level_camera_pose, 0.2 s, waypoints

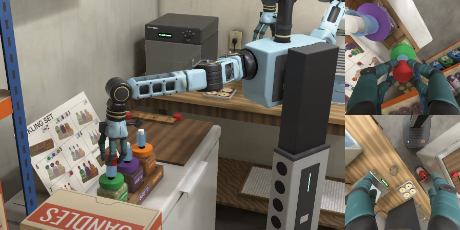R 443 548 2166, 0 100 0, -83 0 -56, 112, tips 19 -66 131, 19 66 131, -19 66 131, -19 -66 131. L -187 697 1279, -13 99 -8, 50 0 -87, 16, tips 19 16 129, 19 -16 130, -19 -17 129, -19 18 129. Base. Camera 905, 0 40 92, 100 0 0
R611637792500600500417500444112t500500500i500500500m500500500r500500500 L453674570487599492550500413016t500500500i500500500m500500500r500500500 B500500500

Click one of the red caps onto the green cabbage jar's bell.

R610637791500600500417500444112 L453675570488599493550500413001t500489496i500521490m500520491r500479492
